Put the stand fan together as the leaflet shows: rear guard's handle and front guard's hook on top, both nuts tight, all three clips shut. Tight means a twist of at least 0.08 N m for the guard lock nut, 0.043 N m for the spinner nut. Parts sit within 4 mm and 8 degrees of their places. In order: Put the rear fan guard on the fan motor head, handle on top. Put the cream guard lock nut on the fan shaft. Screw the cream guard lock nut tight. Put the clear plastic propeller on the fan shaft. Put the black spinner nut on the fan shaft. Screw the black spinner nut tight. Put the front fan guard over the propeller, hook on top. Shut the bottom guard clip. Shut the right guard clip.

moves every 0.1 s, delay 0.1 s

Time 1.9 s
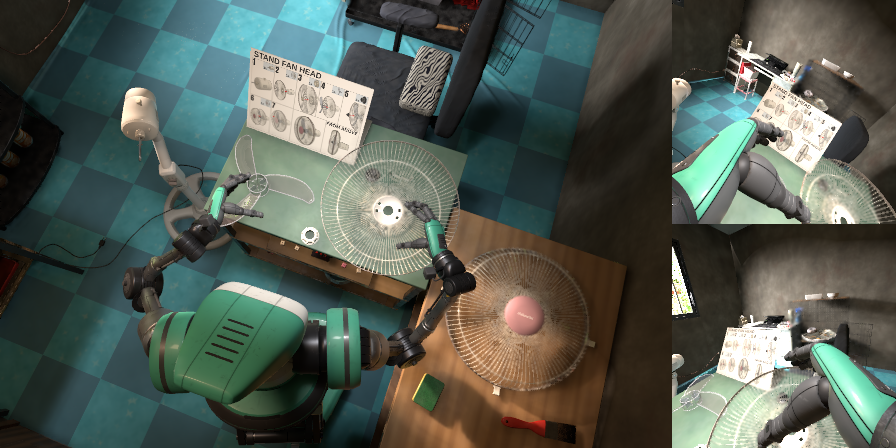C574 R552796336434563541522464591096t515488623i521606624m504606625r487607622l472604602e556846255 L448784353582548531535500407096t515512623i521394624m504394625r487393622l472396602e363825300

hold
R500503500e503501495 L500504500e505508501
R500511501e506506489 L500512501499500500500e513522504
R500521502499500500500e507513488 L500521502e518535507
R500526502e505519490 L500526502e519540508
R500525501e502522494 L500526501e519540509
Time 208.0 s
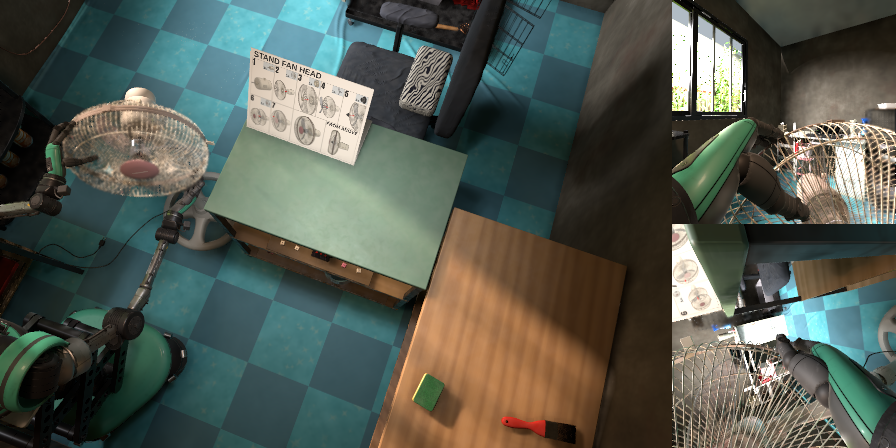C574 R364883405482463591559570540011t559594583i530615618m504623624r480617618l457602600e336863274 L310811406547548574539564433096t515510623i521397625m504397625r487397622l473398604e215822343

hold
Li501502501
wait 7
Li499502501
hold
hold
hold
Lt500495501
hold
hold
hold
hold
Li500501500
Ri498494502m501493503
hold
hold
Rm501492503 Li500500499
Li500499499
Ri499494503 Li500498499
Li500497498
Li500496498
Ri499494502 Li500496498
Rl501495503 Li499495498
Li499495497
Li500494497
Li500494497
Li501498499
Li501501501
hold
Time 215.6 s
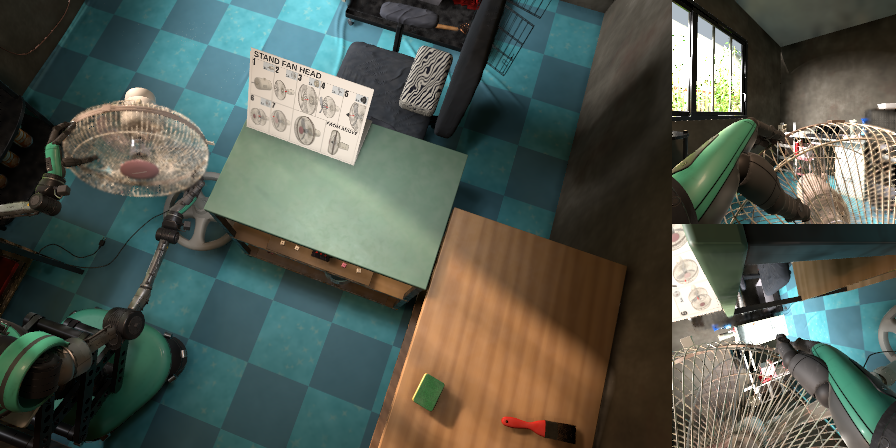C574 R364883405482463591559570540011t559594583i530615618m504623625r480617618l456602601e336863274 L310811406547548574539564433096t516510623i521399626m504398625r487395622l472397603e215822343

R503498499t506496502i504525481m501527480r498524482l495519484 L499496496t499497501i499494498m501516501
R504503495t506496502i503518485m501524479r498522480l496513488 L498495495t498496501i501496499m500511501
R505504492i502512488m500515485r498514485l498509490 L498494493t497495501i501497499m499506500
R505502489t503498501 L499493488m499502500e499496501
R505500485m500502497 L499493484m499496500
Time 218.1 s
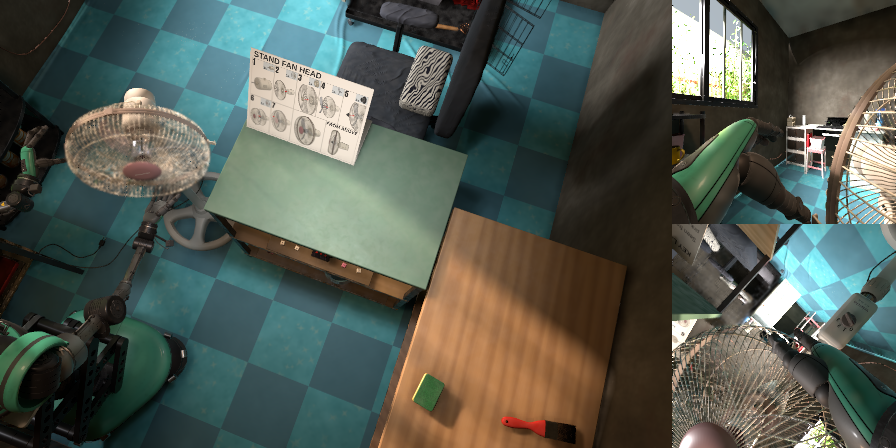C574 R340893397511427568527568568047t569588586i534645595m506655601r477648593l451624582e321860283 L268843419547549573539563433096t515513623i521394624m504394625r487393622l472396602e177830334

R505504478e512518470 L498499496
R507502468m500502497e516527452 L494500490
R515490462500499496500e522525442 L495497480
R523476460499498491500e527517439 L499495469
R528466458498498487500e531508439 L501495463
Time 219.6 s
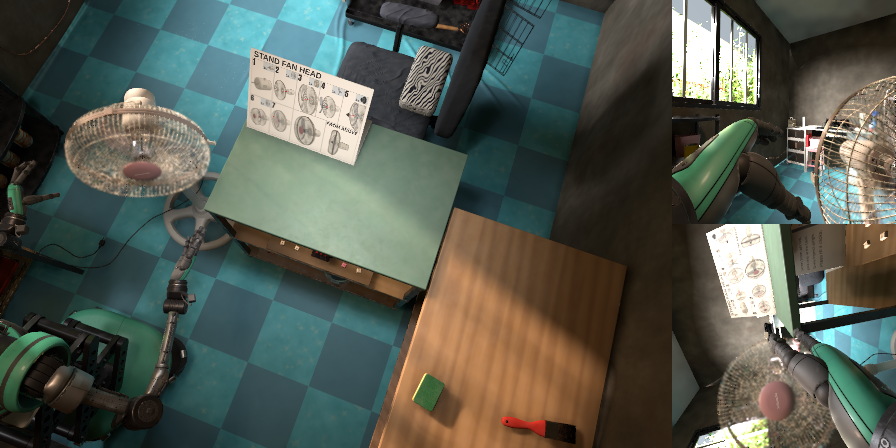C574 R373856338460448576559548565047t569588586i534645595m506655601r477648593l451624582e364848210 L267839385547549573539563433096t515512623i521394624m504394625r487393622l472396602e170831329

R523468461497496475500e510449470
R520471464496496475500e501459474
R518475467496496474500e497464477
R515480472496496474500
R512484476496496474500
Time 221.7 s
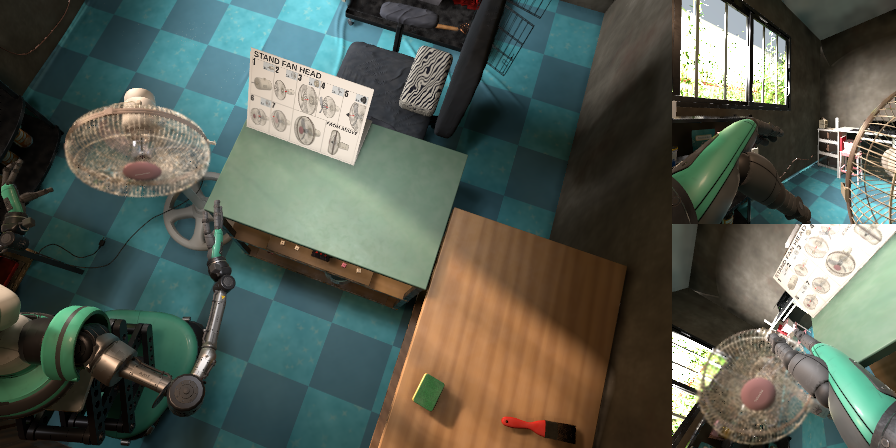C574 R391840352414497550550509586047t569588586i534645595m506655601r477648593l451624582e406814224 L258838388525549584556563447096t515512623i521394624m504394625r487393622l472396602e179831308

B520452561
B516460551
B511471538
B506483523
hold
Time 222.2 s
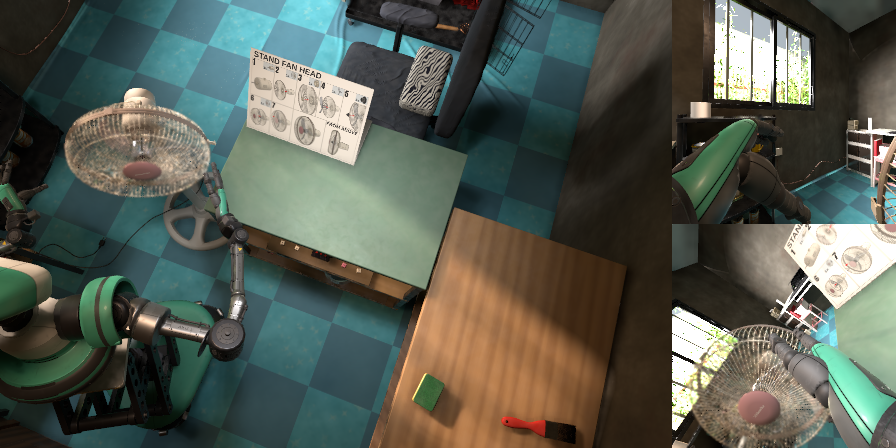C574 R390840379406497533532510594047t569588586i534645595m506655601r477648593l451624582e429814259 L252839389509549587565563458096t515512623i521394624m504394625r487393622l472396602e190831294

hold
hold
hold
L501500500
hold
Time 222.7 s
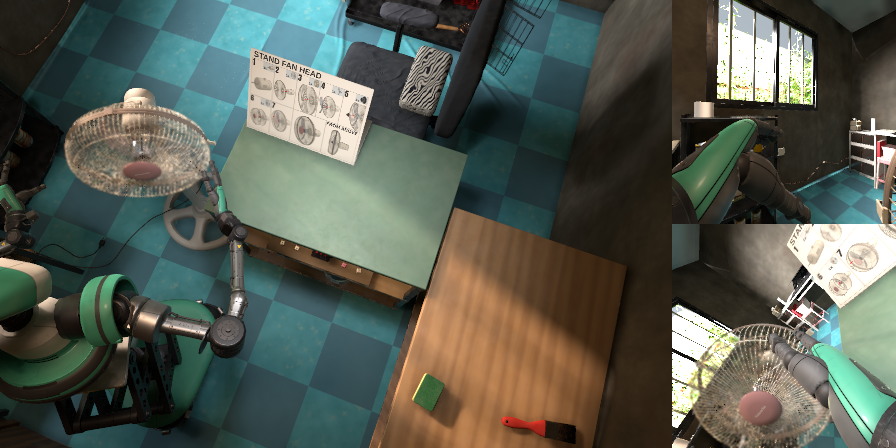C574 R389840380405497532532510594047t569588586i534645595m506655601r477648593l451624582e431814262 L251839389508549587565563458096t515512623i521394624m504394625r487393622l472396602e191831293

hold
R494504519501502498500e501512515
R490508538502505496500e502520531
R487510548503506495500
R488509545503505495500
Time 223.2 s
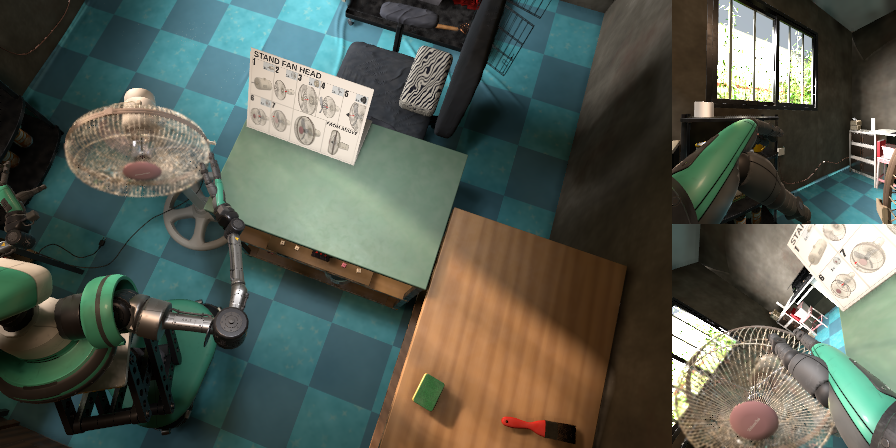C574 R386842390407499536536506593047t569588586i534645595m506655601r477648593l451624582e431818268 L251838388508549587565563458096t515512623i521394624m504394625r487393622l472396602e191831293

R491507535502504496500
R494503525
R495502520500501500500
R495502519
R493502516
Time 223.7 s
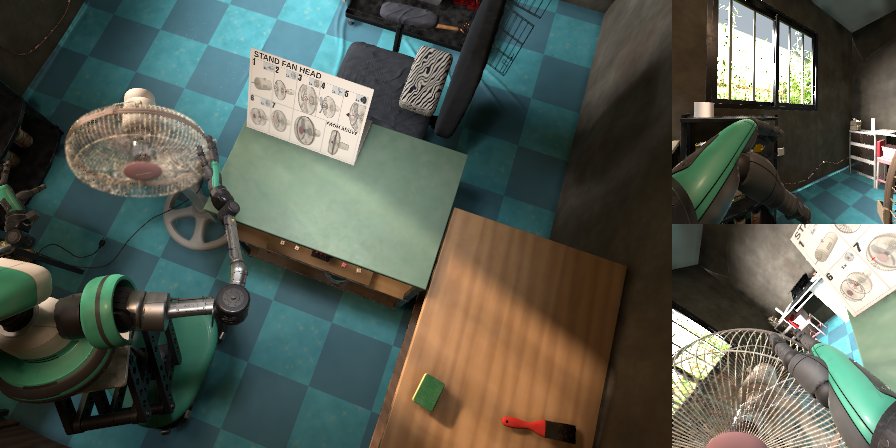C574 R383845406408502540540502592047t569588586i534645595m506655601r477648593l451624582e431822284 L251838388508549587565563458096t515512623i521394624m504394625r487393622l472396602e191831293

R492501512
R493501507
R497500502
R504500496
R509499491r500499502
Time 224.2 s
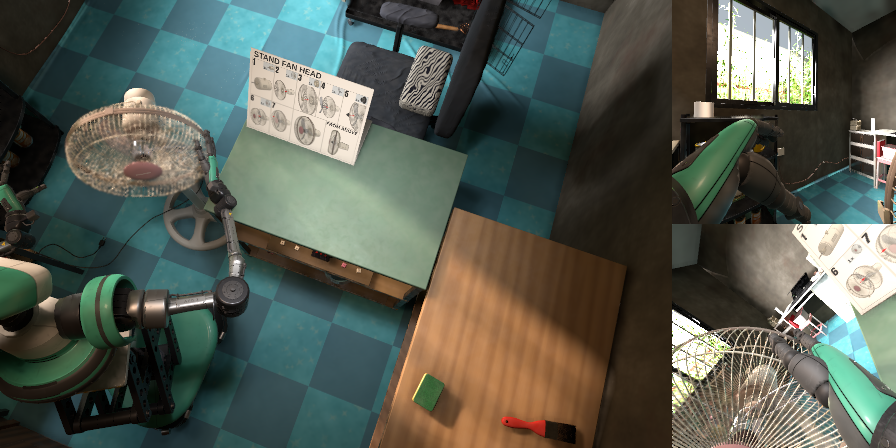C574 R380846410408502540540502592047t569588586i534645595m506655601r477648592l451624582e430823290 L251839388508549587565563458096t515512623i521394624m504394625r487393622l472396602e191831293

R511497482r500500501e503497481
R511496472e502500470
R511496465e501500462
R508494460500500500500e499498458
R503495459501500499500e496501457
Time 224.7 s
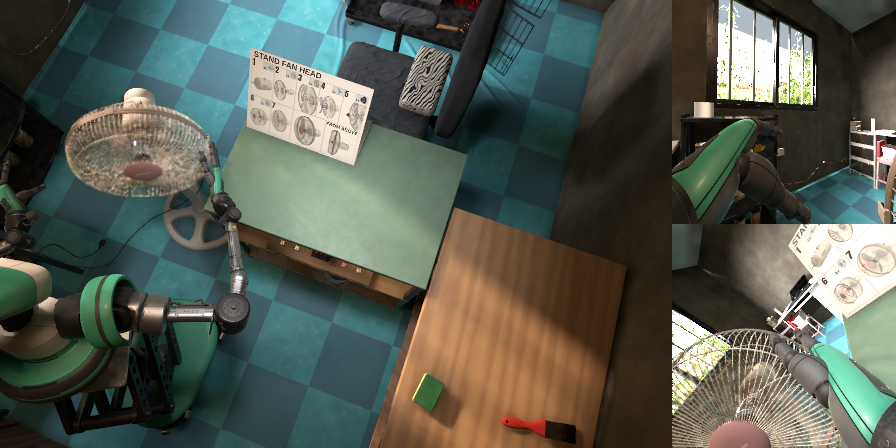C574 R385844397409503540541502591047t569588586i534645595m506655601r477647594l451624582e431822278 L251838388508549587565563458096t515512623i521394624m504394625r487393622l472396602e191831293

R496496461504501498500e491508459
R486502465509502498500e484523462
R476505471514503497500
R468508474516505495500
R465508476517505495500
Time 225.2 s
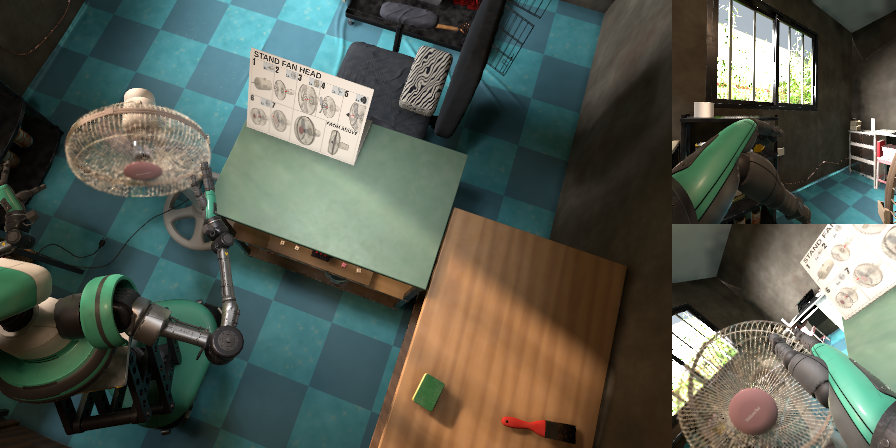C574 R379845379411501545544487589047t569588586i534645595m506655601r477647594l451624582e424831256 L251838388508549587565563458096t515512623i521394624m504394625r487393622l472396602e191831293

R465509476517505495500
R466509476516505495500
R467509475516505495500
R467509475517505494500
R474507481513504495500
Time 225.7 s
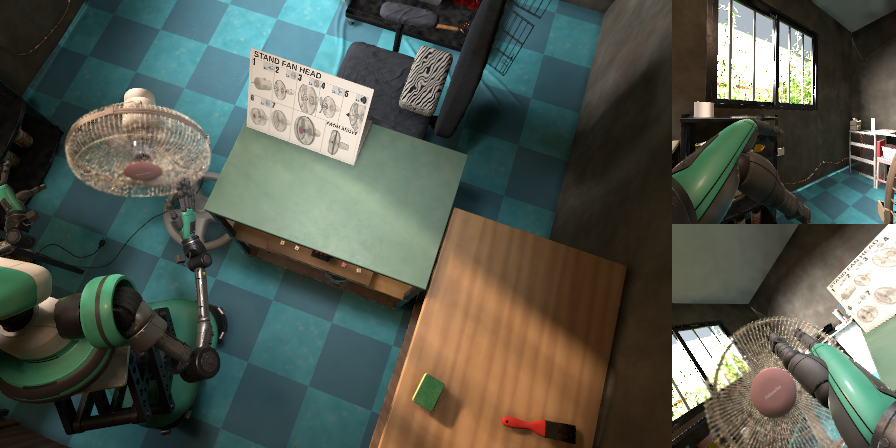C574 R360850366415495553550457575047t569588586i534645595m506655601r477647594l451624582e402851243 L251838388508549587565563458096t515512623i521394624m504394625r487393622l472396602e191831293

R487503491506502498500
hold
hold
hold
hold
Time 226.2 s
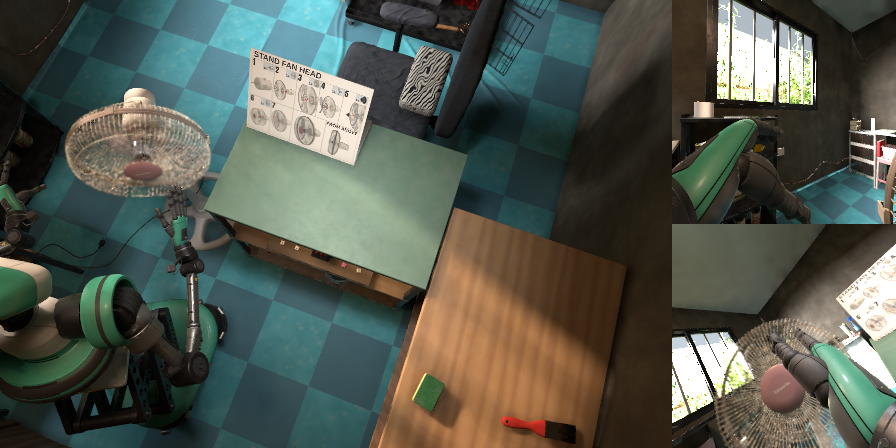C574 R355851362416492554550449570047t569588586i534645595m506655601r477647594l451624582e393855239 L251839388508549587565563458096t515512623i521394624m504394625r487393622l472396602e191831293

hold
hold
hold
R500500500
hold
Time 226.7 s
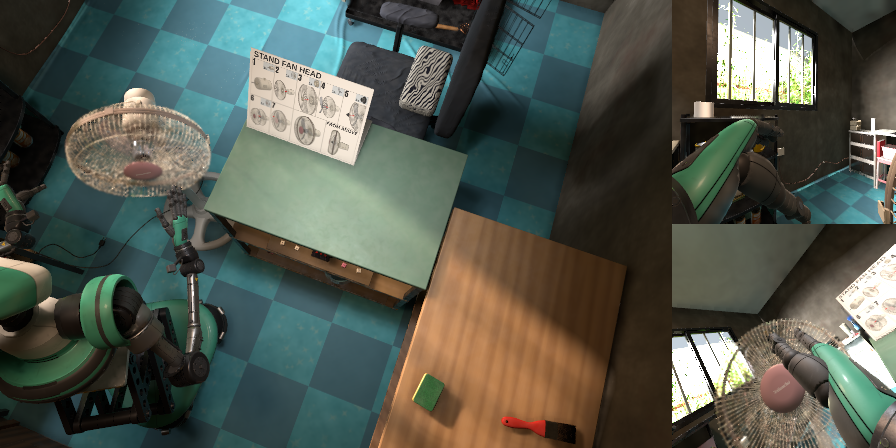C574 R355851362416493554550449570047t569588586i534645595m506655601r477647594l451624582e393855239 L251839388508549587565563458096t515512623i521394624m504394625r487393622l472396602e191831293

hold
hold
hold
hold
hold
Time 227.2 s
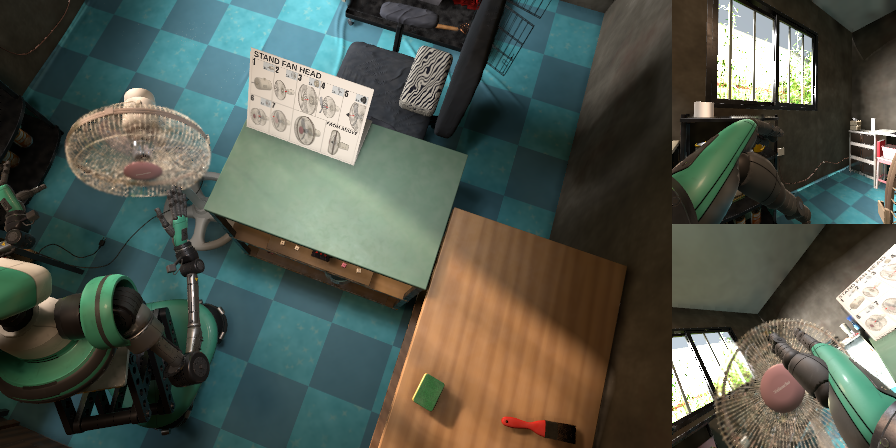C574 R355851362416493554550449570047t569588586i534645595m506655601r477647594l451624582e393855239 L251839388508549587565563458096t515512623i521394624m504394625r487393622l472396602e191831293

done
